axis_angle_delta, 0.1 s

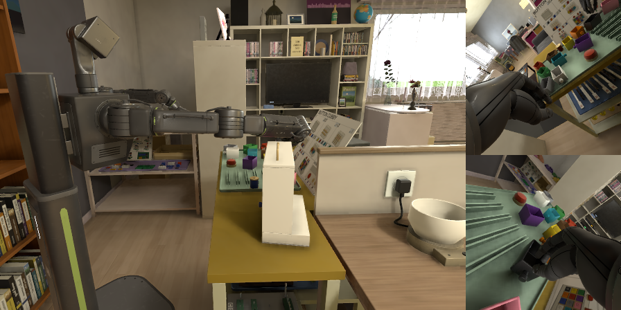R 634 -383 857, 6 11 -99, 47 87 12, 11, tips 13 28 105, 20 51 106, 5 51 105, -8 34 56, -18 33 50. L 583 160 953, 11 -9 -99, -76 64 -14, 6, tips 12 -31 104, 20 -48 105, 5 -49 105, -8 -34 55, -18 -33 50. Base. Camera -293 -1000 1200, 69 67 -27, 69 -73 -2

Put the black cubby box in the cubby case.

right position: 0.1 -0.1 0.0; rotation: -0.79 -0.14 0.60 0.3; gripper: 1.1; index: 0.0 0.0 0.0; middle: 0.0 -0.1 0.0; ring: 0.0 0.0 0.0; little: 0.0 0.0 0.0
left position: 0.0 0.0 0.0; gripper: 0.5; thumb: 0.0 0.0 0.0; index: 0.0 0.0 0.0; middle: 0.0 0.0 0.0; ring: 0.0 0.0 0.0; little: 0.0 0.0 0.0
base: 0.0 0.0 0.0
